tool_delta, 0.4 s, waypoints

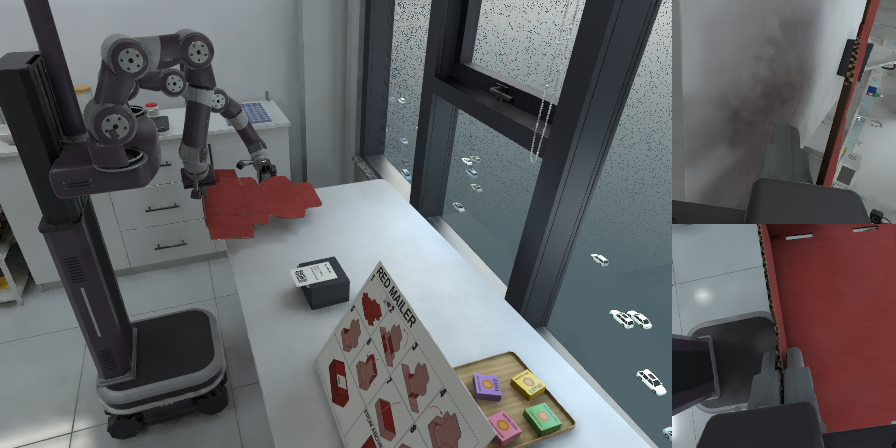R -431 694 1294, -15 86 48, 95 -1 31, 7. L -242 792 1501, 31 42 -86, 15 -91 -39, 0. Base. Camera 838, 0 53 85, 100 -1 0

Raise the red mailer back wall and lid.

R453522577500499500493 L492580481492499500500 B500500500
